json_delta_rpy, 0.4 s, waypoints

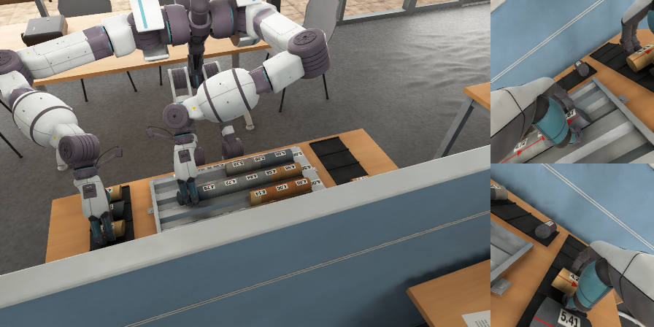R 734 -453 34, 11 -2 -99, 99 -3 11, 48, tips 21 24 154, 30 93 155, 6 93 155. L 679 -200 35, 9 -1 -100, -100 2 -9, 41, tips 22 -28 153, 30 -89 155, 6 -90 154. Base. Camera 1406 -232 873, -67 21 -71, 31 95 -1

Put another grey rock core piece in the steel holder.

{"right": {"position": {"x": 0.4, "y": 0.0, "z": -1.2}, "rotation": {"roll": 0.0, "pitch": -0.1, "yaw": 0.0}, "thumb": {"thumb_x": 0.3, "thumb_y": 0.6, "thumb_z": 0.0}, "index": {"index_x": 0.0, "index_y": -2.0, "index_z": 0.0}, "middle": {"middle_x": 0.0, "middle_y": -2.0, "middle_z": 0.0}}, "left": {"position": {"x": 0.0, "y": 1.6, "z": -2.8}, "rotation": {"roll": 0.1, "pitch": -0.1, "yaw": 0.0}, "grip": 0.22, "thumb": {"thumb_x": 0.3, "thumb_y": -22.1, "thumb_z": -5.0}, "index": {"index_x": -1.0, "index_y": 15.9, "index_z": -4.0}, "middle": {"middle_x": 0.0, "middle_y": 8.0, "middle_z": -2.0}}, "base": {"forward": 0.1, "left": 0.1, "turn_left": 0.0}}
